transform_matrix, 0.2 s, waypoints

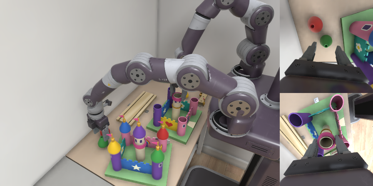R 325 -25 178, 0 0 -100, -99 16 0, 55. L 571 310 79, -1 0 -100, -99 16 1, 64. Base. Camera 62 745 784, 44 -68 -59, -85 -52 -3
right matrix: -0.161 -0.987 0.005 0.325 -0.987 0.161 0.004 -0.025 -0.005 -0.004 -1.000 0.178; gripper: 0.055
left matrix: -0.163 -0.987 -0.007 0.571 -0.987 0.163 0.002 0.310 -0.001 0.007 -1.000 0.079; gripper: 0.064
base: 0.000 0.000 0.000

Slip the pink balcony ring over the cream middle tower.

right matrix: -0.161 -0.987 0.005 0.325 -0.987 0.161 0.004 -0.025 -0.005 -0.004 -1.000 0.172; gripper: 0.052
left matrix: -0.163 -0.987 -0.007 0.571 -0.987 0.163 0.003 0.310 -0.001 0.007 -1.000 0.079
